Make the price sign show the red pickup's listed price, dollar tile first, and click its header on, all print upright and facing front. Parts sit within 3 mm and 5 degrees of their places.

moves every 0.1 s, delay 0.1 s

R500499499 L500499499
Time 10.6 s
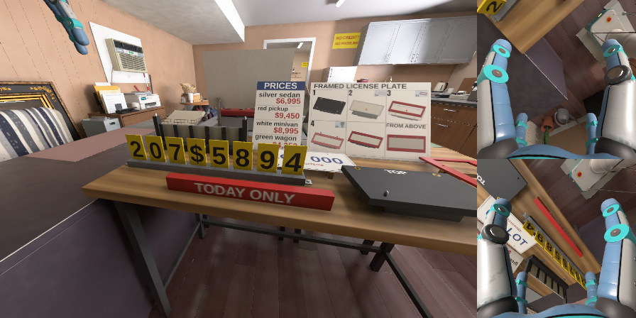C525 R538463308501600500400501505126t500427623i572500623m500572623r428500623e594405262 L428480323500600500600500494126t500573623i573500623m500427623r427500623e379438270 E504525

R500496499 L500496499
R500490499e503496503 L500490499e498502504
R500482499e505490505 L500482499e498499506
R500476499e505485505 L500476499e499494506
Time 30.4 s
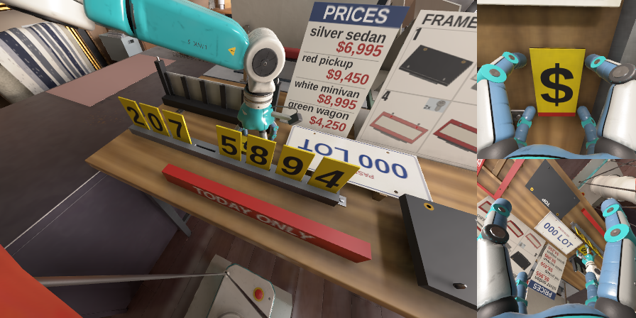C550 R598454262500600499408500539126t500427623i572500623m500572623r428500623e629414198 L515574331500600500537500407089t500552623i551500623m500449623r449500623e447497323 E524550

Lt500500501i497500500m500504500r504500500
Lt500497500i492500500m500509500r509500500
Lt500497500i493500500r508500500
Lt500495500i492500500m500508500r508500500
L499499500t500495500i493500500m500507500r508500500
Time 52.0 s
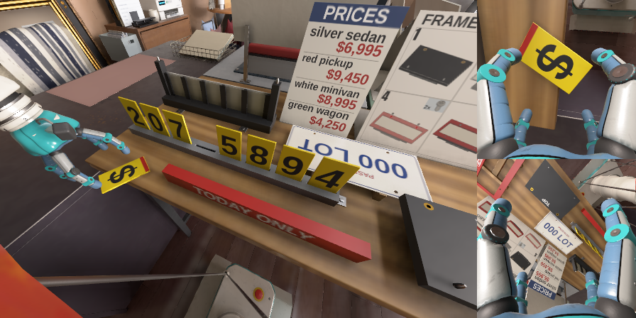C550 R598454262500600499408500539126t500427623i572500623m500572623r428500623e629414198 L426567308530595506538494408107t500560623i558500623m500440623r439500623e367459289 E524550

L491501498506508490500i496500500m500505500r505500500
L492501498507507490500t500493500m500505500r505500500
L491502497508507490500t500493500i493500500m500505500r508500500
L491502496509507490500t500494500i496500500m500505500r505500500
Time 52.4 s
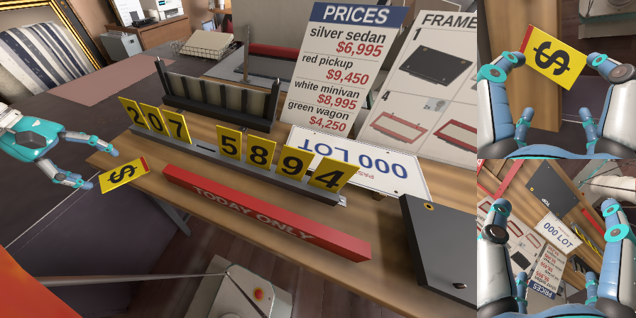C550 R598454262500600499408500539126t500427623i572500623m500572623r428500623e629414198 L423567307545589512527499404093t500552623i554500623m500445623r446500623e366457286 E524550

L492502495509507490500t500494500i492500500m500509500r505500500
L493502495510506491500t500495500i496500500m500505500r505500500
L494502497511505491500t500494500i492500500m500505500r505500500
L493503495511505491500t500495500i495500500m500505500r505500500
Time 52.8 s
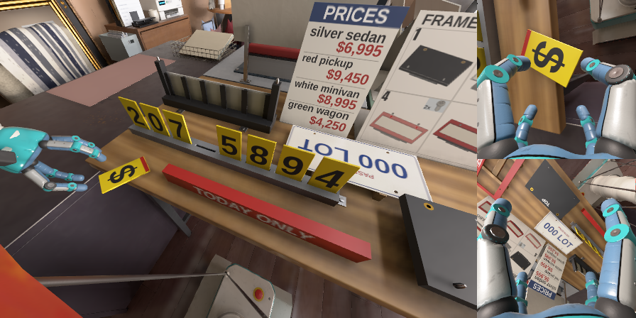C550 R598454262500600499408500539126t500427623i572500623m500572623r428500623e629414198 L420568305558579520519511402080t500545623i548500623m500452623r452500623e362461279 E524550

L494504495511505491500t500494500i495500500m500505500r505500500e492516483
L495505495512504491500i495500500m500505500r505500500e492519479
L495505494513503491500t500495500i495500500m500505500r509500500e494520481
L496504494513502491500t500495500i495500500m500505500r505500500
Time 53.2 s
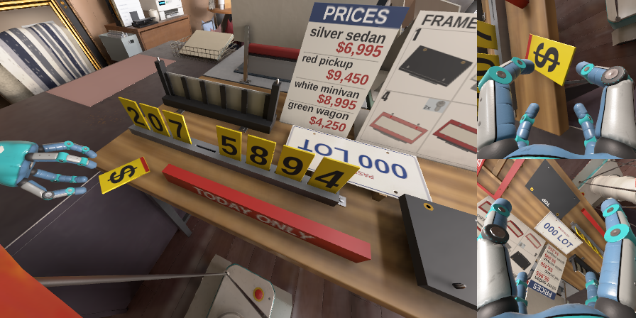C550 R598454262500600499408500539126t500427623i572500623m500572623r428500623e629414198 L418570304570565529515526405069t500539623i542500623m500457623r457500623e359468271 E524550

L497504495513501491500t500495500i495500500m500509500r508500500
L498504494513500492500t500495500i495500500m500505500
L499504493513500492500t500494500i495500500m500508500r505500500
L499504493513500492500t500494500i494500500r505500500
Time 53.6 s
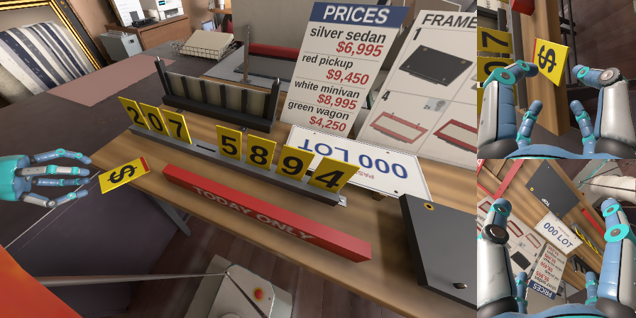C550 R598454262500600499408500539126t500427623i572500623m500572623r428500623e629414198 L417572301577549540519542411056t500533623i537500624m500464623r464500623e358477263 E524550

L500504494512499492500t500494500i494500500m500505500r505500500
L500504494512499493500t500495500i494500500m500505500r505500500
L500504494512499493500t500494500i494500500m500505500r505500500
L501504494512498493500i494500500m500505500r505500500
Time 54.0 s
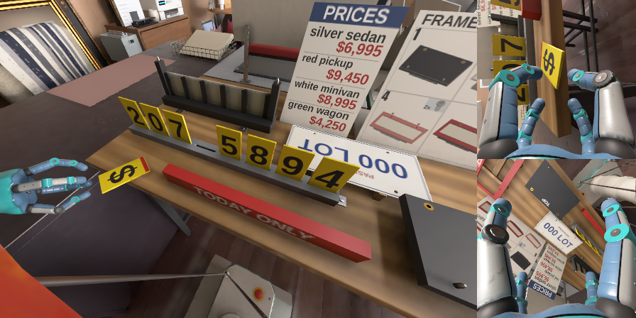C550 R598454262500600499408500539126t500427623i572500623m500572623r428500623e629414198 L417574299581532549525556421043t500526623i530500624m500470623r470500623e359487256 E524550

L502503494511498493500t500495500i494500500m500505500r505500500
L502503495510497493500i494500500m500505500r505500500
L503503495510497494500i494500500m500505500r505500500e509522492
L503503495510498495500m500505500r505500500e509519497
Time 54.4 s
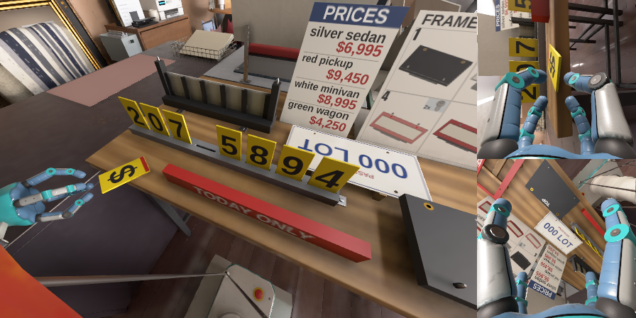C550 R598454262500600499408500539126t500427623i572500623m500572623r428500623e629414198 L418575297582515556535565432033t500522623i524500624m500475623r475500623e363497251 E524550

L502503496509498495500t500495498i494500497m500506498r506500498e509519499
L503503496508497495500t500499500i499500500m500502500r503500500e509518497
L503502497508497495500
Lt500502501
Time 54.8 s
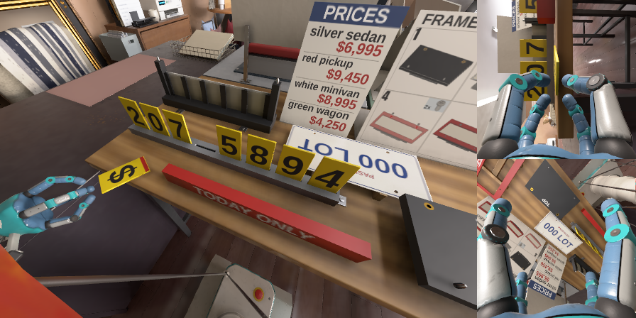C550 R598454262500600499408500539126t500427623i572500623m500572623r428500623e629414198 L419576296580501560542570443027t500520623i520500623m500479623r479500623e367505249 E524550

L500499499
Lt500501500
hold
L501499501
L503500505
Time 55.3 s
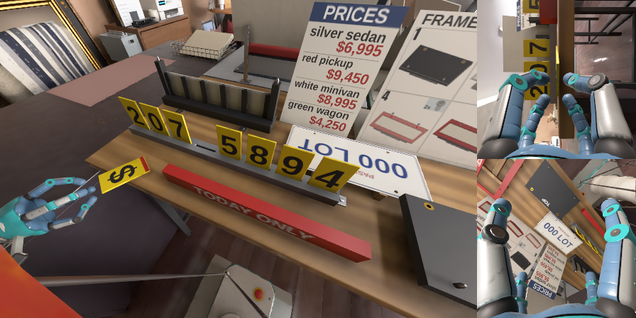C550 R598454262500600499408500539126t500427623i572500623m500572623r428500623e629414198 L419576296580500560542571443029t500521623i521500624m500479623r479500623e367505249 E524550

L506501509t500497500i497500500m500503500r503500500
L509501509t500496499i493500498m500506498r506500498
L510500508t500497500i496500500m500503500r503500500
L511499508t500497499i495500498m500504498r504500498
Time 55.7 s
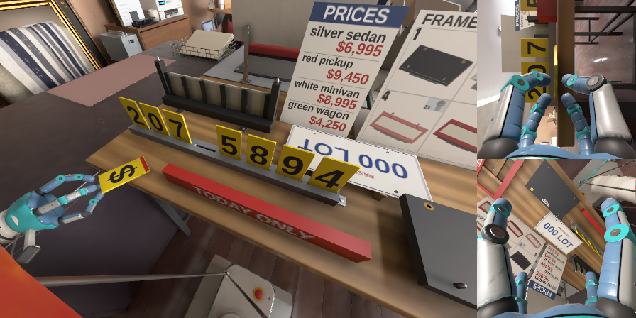C550 R598454262500600499408500539126t500427623i572500623m500572623r428500623e629414198 L423577299580500560543571443022t500518623i517500623m500482622r483500622e368507251 E524550

L512499508t500493497i490500496m500509496r509500496
L508499506t500499499i498500499m500502499r502500499
L504499503t500495498i493500497m500507497r507500497
Lt500493497i489500494m500511495r511500495
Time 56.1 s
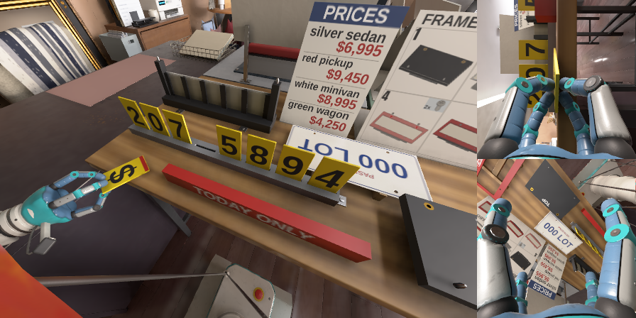C550 R598454262500600499408500539126t500427623i572500623m500572623r428500623e629414198 L426577302580500560543571443014t500514621i512500621m500487620r488500620e369508252 E524550

Lt500491496i487500493m500513494r513500494
Lt500492496i488500493m500511494r512500493
hold
Lt500494497
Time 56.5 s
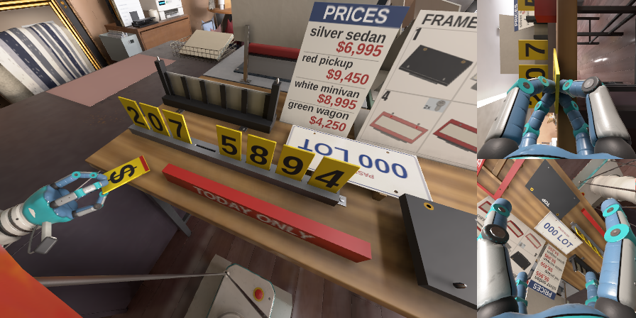C550 R598454262500600499408500539126t500427623i572500623m500572623r428500623e629414198 L426577302580500560543571443006t500510620i509500619m500491619r491500619e369508252 E524550

Lt500495497
hold
hold
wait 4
L500488500
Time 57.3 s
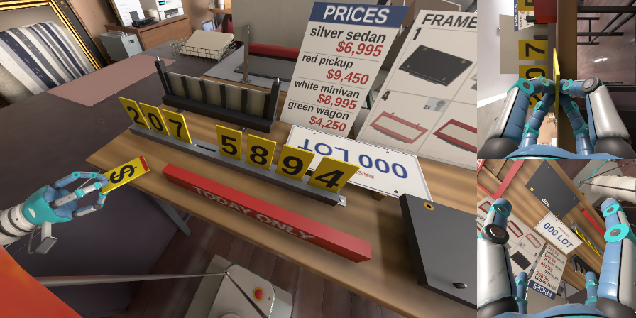C550 R598454262500600499408500539126t500427623i572500623m500572623r428500623e629414198 L426577302580500560543571443006t500510620i509500619m500491619r491500619e369508252 E524550

L500476500499500502500
L500473502495500507500
L501476504491500512500
L502479504490500514500
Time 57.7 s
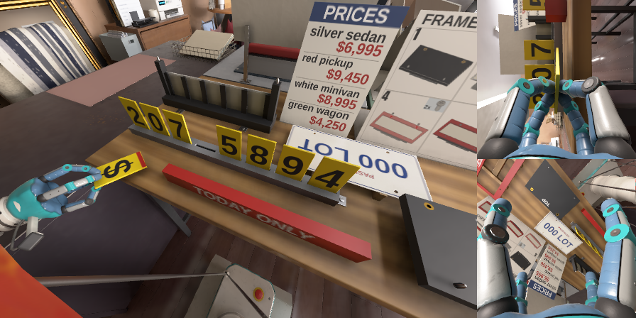C550 R598454262500600499408500539126t500427623i572500623m500572623r428500623e629414198 L426569303579509560537570439006t500510620i508500619m500491619r491500619e361494253 E524550

L502481504489500515500
L502482505489500515500
L503483506489500515500
L504483508489500515500
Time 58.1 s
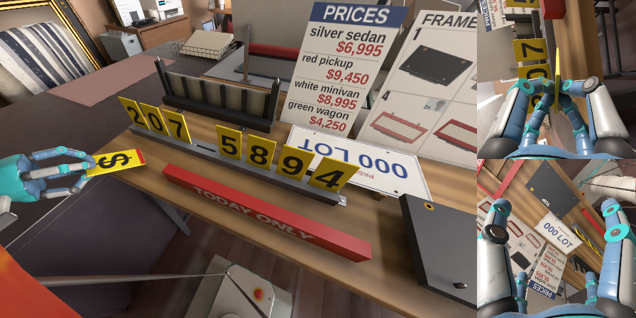C550 R598454262500600499408500539126t500427623i572500623m500572623r428500623e629414198 L427562305574537556522566428006t500510620i508500619m500491619r491500619e357477256 E524550

L505484508489500514500m500511494
L505487507490500512500
L506490506492500510500i490499494r511499494
L505490505493501509500i490499494e505540437
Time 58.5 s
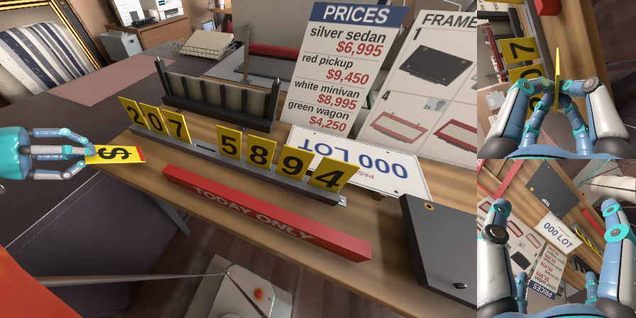C550 R598454262500600499408500539126t500427623i572500623m500572623r428500623e629414198 L429556308565559548509557418006t500510620i508500619m500491619r491500619e356475247 E524550

L502487505491500510500i490499494e511540455
L503487510489498513500i490499494r511499493
L504486514488497514500i490499494r511499493
L505486514487496514500i490499494r511499493
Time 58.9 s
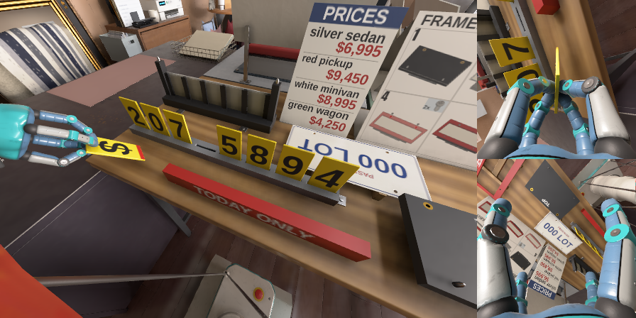C550 R598454262500600499408500539126t500427623i572500623m500572623r428500623e629414198 L431552311553575539502546411006t500510620i508500619m500491619r491500620e359487239 E524550

L506485512487495514500i490499494m500511493r511499493
L506485512487496513500i490499494r511499493
L506483513487495513500i490499494r511499493
L506479515487493513500i490499494r511499493
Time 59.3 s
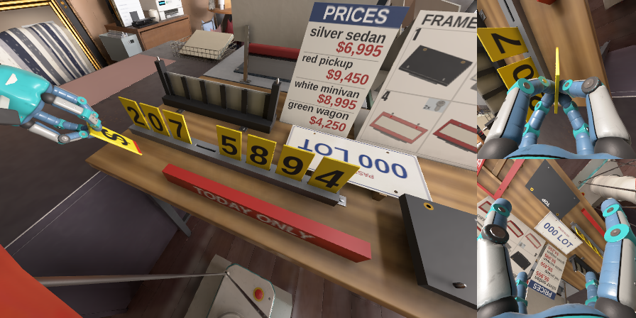C550 R598454262500600499408500539126t500427623i572500623m500572623r428500623e629414198 L433546316534590526500527404006t500510620i508500619m500491619r491500619e360487260 E524550

L506476515488492512500i490499494r511499493
L506474516488491512500i490499494r511499493
L504471518488490511500i490499494r511499493
L502466522490489510500i490499494r511499493
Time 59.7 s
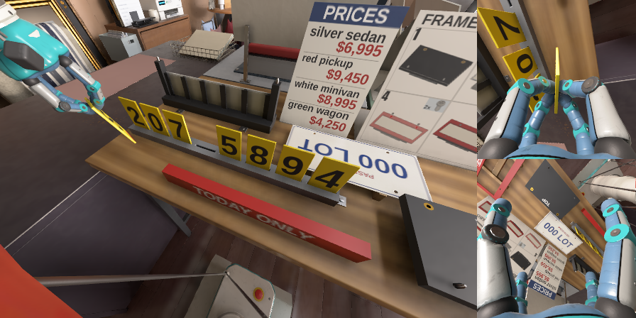C550 R598454262500600499408500539126t500427623i572500623m500572623r428500623e629414198 L435536323514598511509510401006t500510620i508500619m500491619r491500619e366482283 E524550

L502464528492487509500i490499494r511499493e522494541
L503464534493486507500i490499494r511499493e523492539
L507474541496488504500i490499494r511499493e524490536
L511486547498492502500i490499494r511499493e527495534
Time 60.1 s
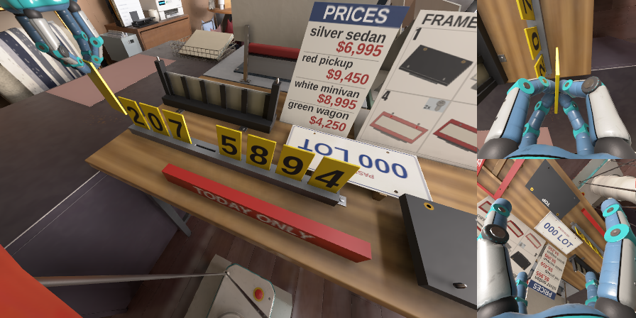C550 R598454262500600499408500539126t500427623i572500623m500572623r428500623e629414198 L436522336501600501528500404006t500510620i508500619m500491619r491500619e375478300 E524550

L514494550500494500500i490499494r511499493e529498532
L515497551501495500500i490499494r511499493e531501530
L516499550501497500500i490499494r511499493e535507528
L519501549t500496498i490499494r511499493
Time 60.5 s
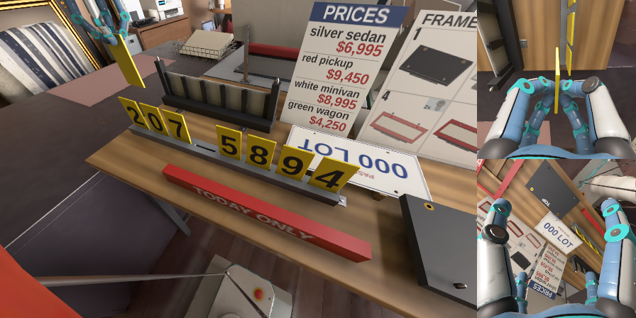C550 R598454262500600499408500539126t500427623i572500623m500572623r428500623e629414198 L442520358500600499536499407006t500510620i508500619m500491619r491500619e389479313 E524550

L520504549501500500500i490499495r511499494
L519506548i490499495r511499494
L517507541i490499494r511499493
L514508531t500495497i490499494r511499493
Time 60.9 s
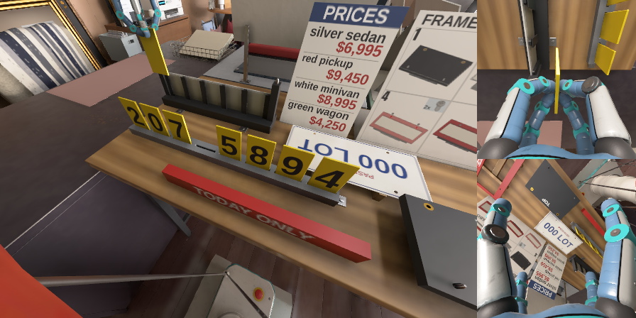C550 R598454262500600499408500539126t500427623i572500623m500572623r428500623e629414198 L450522379500600499537499407006t500510620i508500620m500491619r491500620e408479324 E524550

L508507519i490499494r511499493
Li490499494r511499493
Li490499494r511499493
Li490499494r511499493
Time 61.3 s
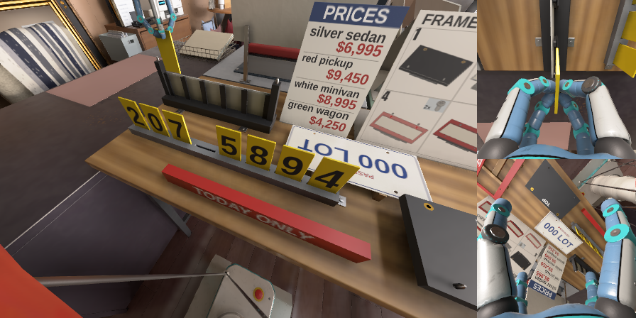C550 R598454262500600499408500539126t500427623i572500623m500572623r428500623e629414198 L453525386500600500537500407006t500510620i508500620m500491619r491500619e413479326 E524550

Li490499494r511499493
Li490499494r511499493
L500498500500496500500i490499494r511499493
L500498500500485500500i490499494r511499493
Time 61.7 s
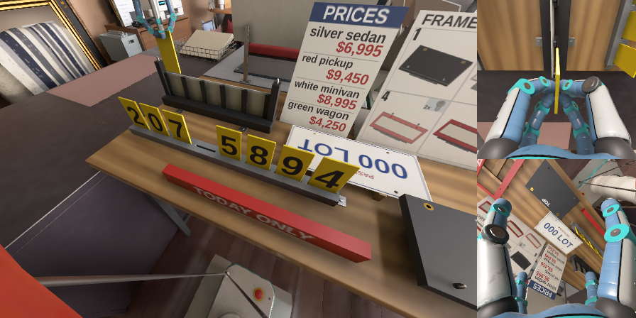C550 R598454262500600499408500539126t500427623i572500623m500572623r428500623e629414198 L453525386500600500537500407006t500510620i508500620m500491619r491500619e413479326 E524550

L500498499500473500500i490499494r511499493
L500499499500461500500i490499494r511499493
L500499499500453500500t500496498i490499494r511499493e503507499
L499499499500448500500i490499494r511499493
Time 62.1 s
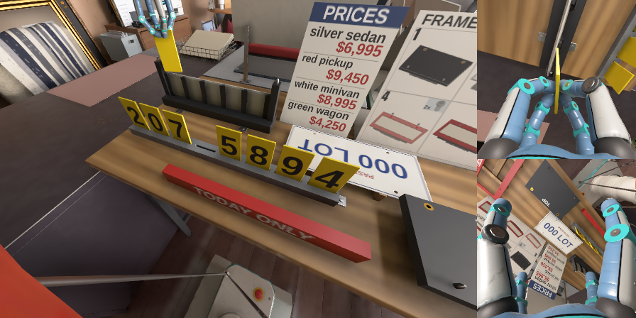C550 R598454262500600499408500539126t500427623i572500623m500572623r428500623e629414198 L453525386500600500575500434006t500510620i508500620m500491619r491500619e414481326 E524550

L499499499500446501500i490499494r511499493
L500499499501446501500i490499494r511499493
L500498499501445500500i490499494r511499493e503509499
L500498499500445500500i490499494r511499493
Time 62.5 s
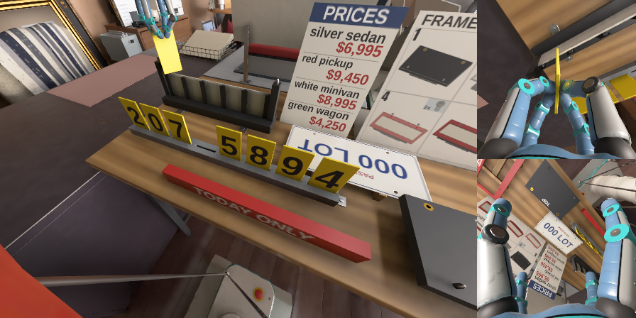C550 R598454262500600499408500539126t500427623i572500623m500572623r428500623e629414198 L453525386500600500600500508006t500510620i508500620m500491619r491500619e415484325 E524550

L499499499500446500500i490499494r511499493
L500499500501446501500i490499494r511499493
L500499499500446501500i490499494r511499493e501500500
L500498499500448500500i490499494r511499493
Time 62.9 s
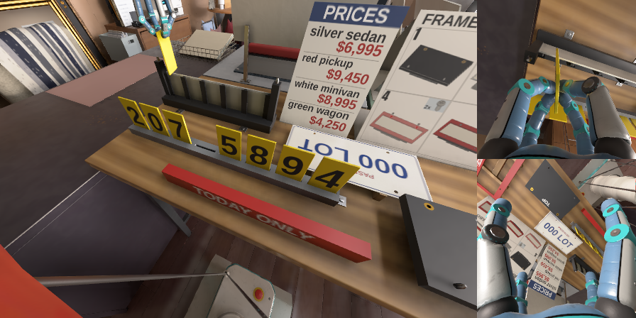C550 R598454262500600499408500539126t500427623i572500623m500572623r428500623e629414198 L453525386500600500562500578006t500510620i508500620m500491619r491500619e416485325 E524550

L499498500501450500500i490499494r511499493
L499499499500452500500i490499494m500511492r511499493e500500500
L500498499500456500500i490499494r511499493
L500498499500464500500i490499494r511499493
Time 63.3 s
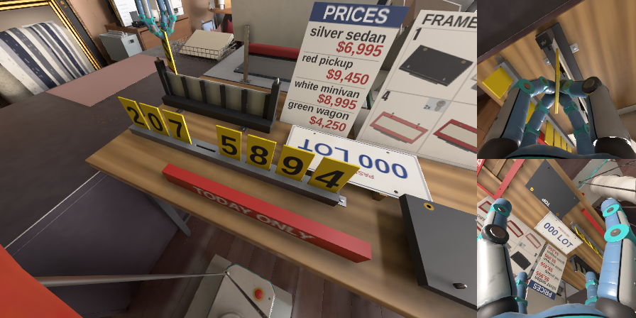C550 R598454262500600499408500539126t500427623i572500623m500572623r428500623e629414198 L453525386500600500494500600006t500510620i508500620m500491619r491500619e416485325 E524550

L500499499500475500500i490499494r511499494
L500499499500487500500i490499494r511499494
Li490499494r511499494
Li490499494r511499493
